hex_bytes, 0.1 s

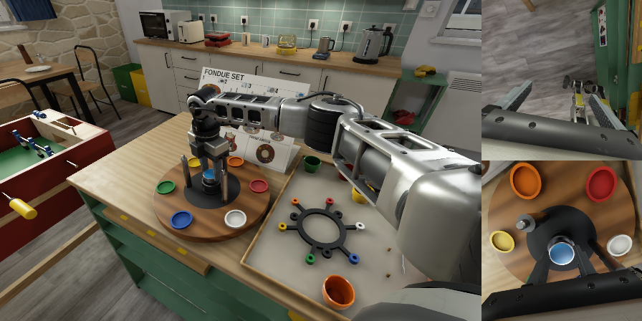R -85 419 496, 0 100 0, 72 0 -69, 45. L -436 219 -33, 0 100 0, 82 0 57, 110. Base. Head -34 37. Camera 505, 0 61 80, 100 0 0

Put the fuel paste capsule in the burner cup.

80080181F800800800AE5800800800800800800000800800800800800
